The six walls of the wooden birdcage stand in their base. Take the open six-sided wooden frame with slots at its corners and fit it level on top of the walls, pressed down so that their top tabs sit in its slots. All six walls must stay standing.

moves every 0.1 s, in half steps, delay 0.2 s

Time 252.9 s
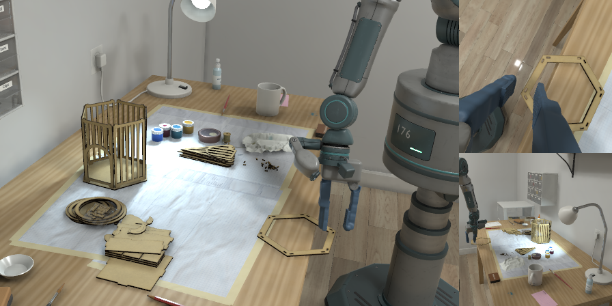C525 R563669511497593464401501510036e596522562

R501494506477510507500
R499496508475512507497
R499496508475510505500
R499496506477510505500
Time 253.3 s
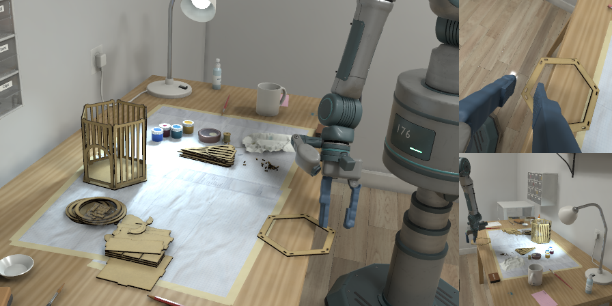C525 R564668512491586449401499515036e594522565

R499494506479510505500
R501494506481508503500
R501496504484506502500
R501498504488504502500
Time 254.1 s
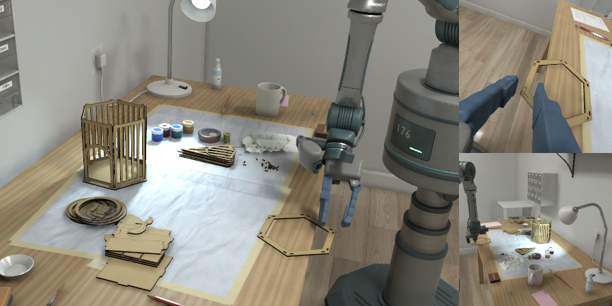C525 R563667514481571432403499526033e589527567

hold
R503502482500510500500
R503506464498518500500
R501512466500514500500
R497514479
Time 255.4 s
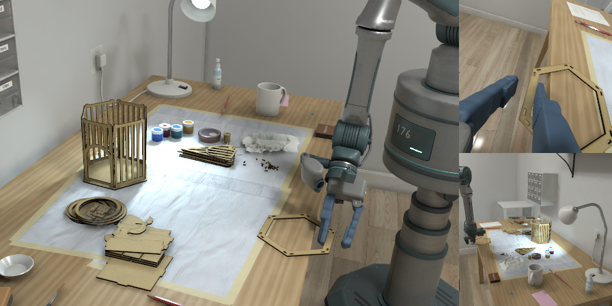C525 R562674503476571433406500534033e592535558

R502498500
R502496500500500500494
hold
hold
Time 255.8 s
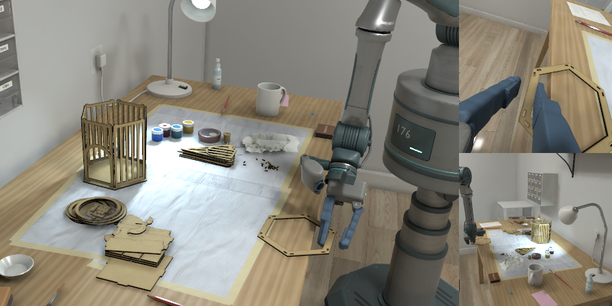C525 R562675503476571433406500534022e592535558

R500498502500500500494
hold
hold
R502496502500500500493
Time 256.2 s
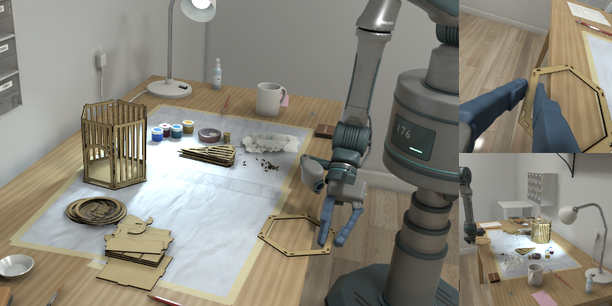C525 R562675503476571434406500534016e592535558

hold
hold
hold
hold
hold
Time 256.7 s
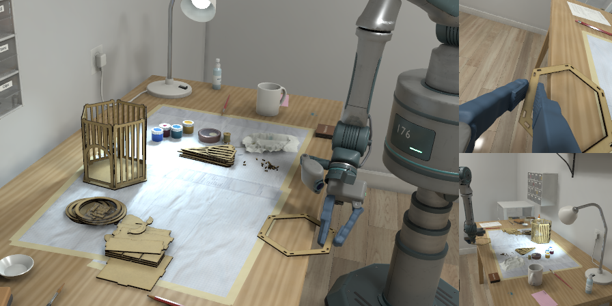C525 R562674503476571434406500534015e592535558

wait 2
R502486502
R502476502
R500468502
R497466504
R489466508500502500500
R478466513500504500500
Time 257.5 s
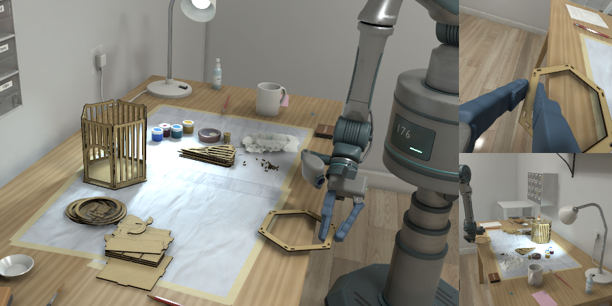C525 R562669503476571434406500534015e593530560

R463464519500504500500
R452462526502506500500
R441458530502508498500
R435452533502510498500
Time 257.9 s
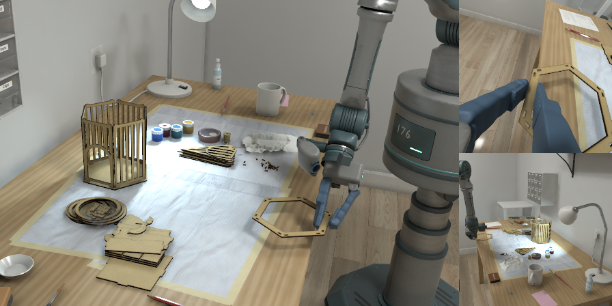C525 R555662506474571435407500537015e593524565

R428448536502510500500
R426446536500510500500
R426446538500510500500
R426446538502510500500
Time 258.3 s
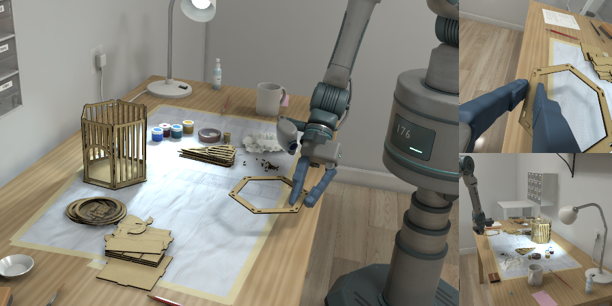C525 R541653513470572437410500543015e591517575

R428446536502510500500
R428446536502512500500
R426446536500512500500
R426446536500510500500
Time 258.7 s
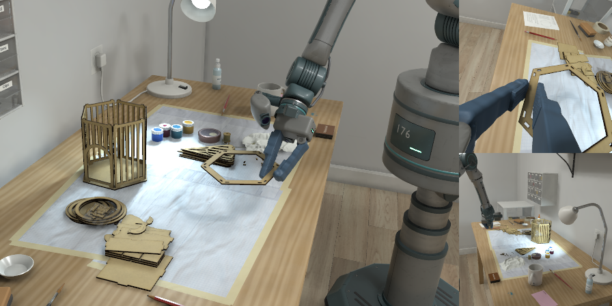C525 R524641521466573440413500550015e590512583

R428446536500510502500
R428446538502510502500
R426450538502510500500
R424458538500512500500
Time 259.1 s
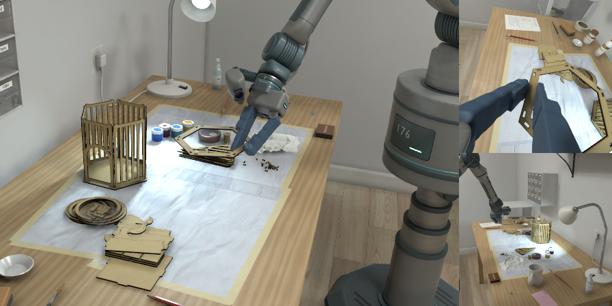C525 R508630528461573443417500556015e589509590

R424470538500512502500
R426478536500512502500
R426484536500512502500
R428492536500512502500
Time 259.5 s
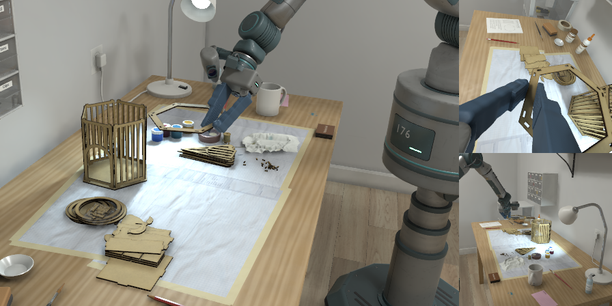C525 R490623537457573447422500563015e586512594

R426496538500512502500
R426498536500512502500
R426496536498514502500
R428496536498512502500
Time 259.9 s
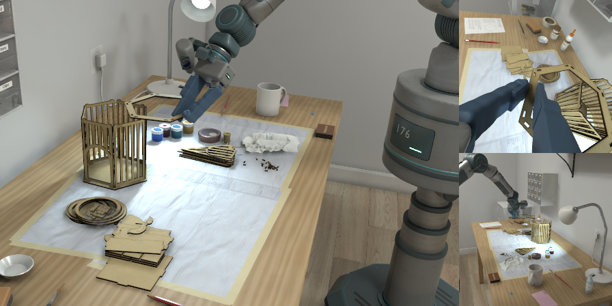C525 R473622545452573451428500569015e579520598

R430496537499512504500
R433498533499512504500
R439496528500510502500
R450496525500508502500
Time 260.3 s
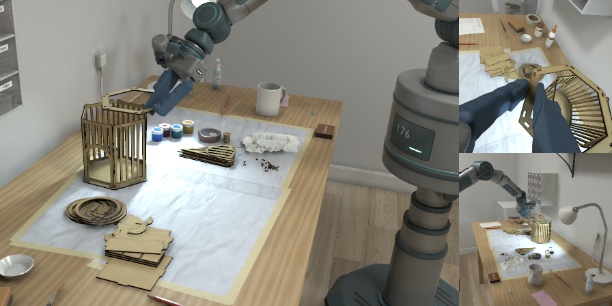C525 R457622552447572454435500576015e573530600

R461496521497508504500
R472498514
R487496508500502502500
hold
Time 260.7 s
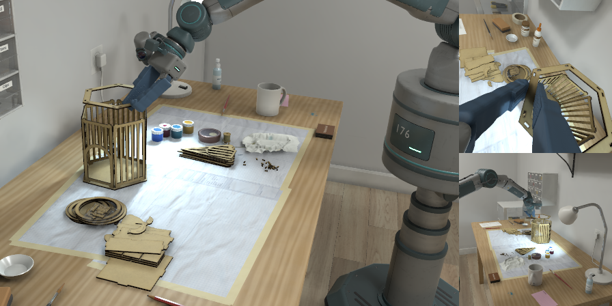C525 R446622558444571457439500579015e569539602

hold
R504498499
hold
hold
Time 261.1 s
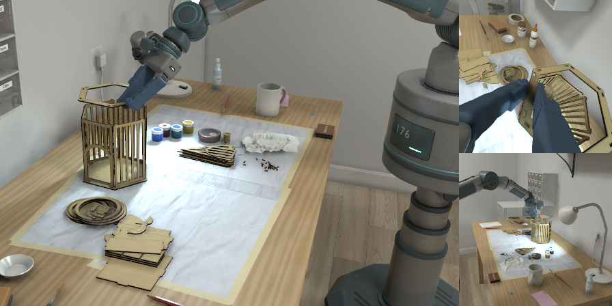C525 R444622558444571457440500580015e568540602

hold
hold
R506496499
R507496497
R507496497
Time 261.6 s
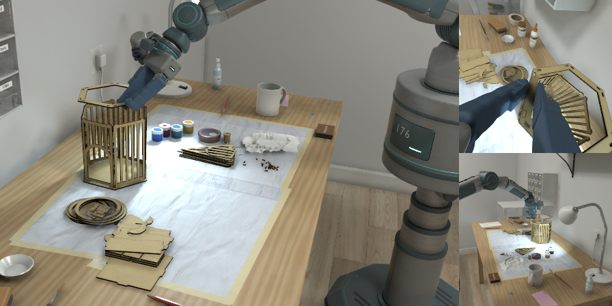C525 R444622558444571457440500580015e569540602

hold
hold
R504500499
R505506497498500500500
R505510497496498499500
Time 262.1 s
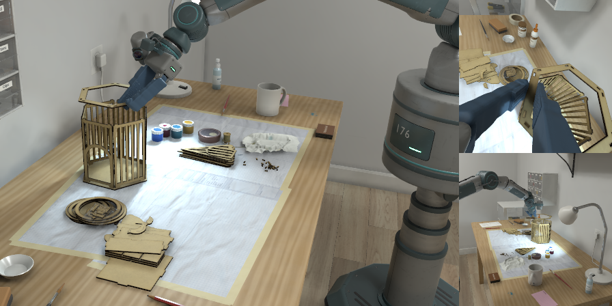C525 R445622558444571457440500580015e569539602

R504512499
R504514501498500498500
R504514499
R504514501
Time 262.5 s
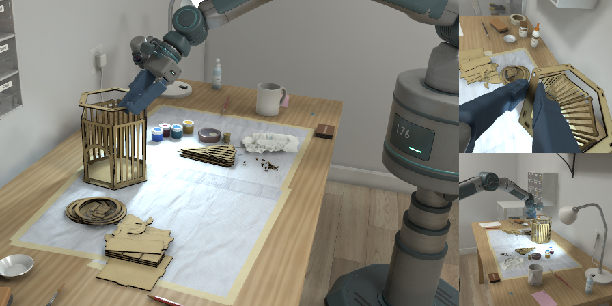C525 R445625557445570455439502579015e568542602

R506514501
R504512501
R504508499
R504504499
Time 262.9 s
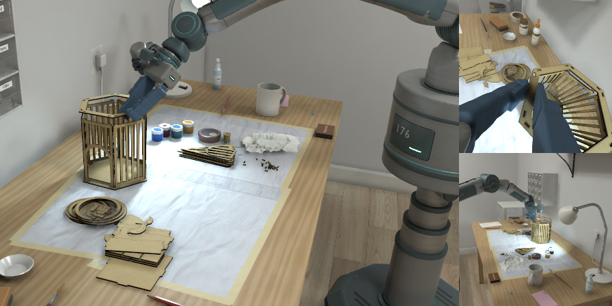C525 R445629557445571455439503579015e567544602

hold
hold
R504496501
hold
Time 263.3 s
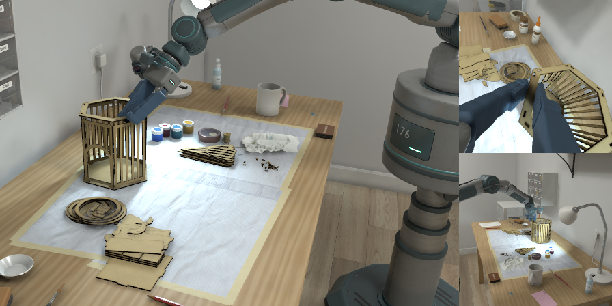C525 R445630557445571455439503579015e567545602

hold
R504496501496500499500
hold
R504496501498500500500
R504498499
hold
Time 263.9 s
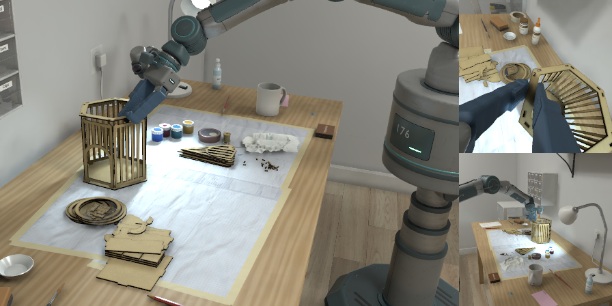C525 R445630558445570454439505579015e567545603

R504500499
hold
hold
R506496499498500500500
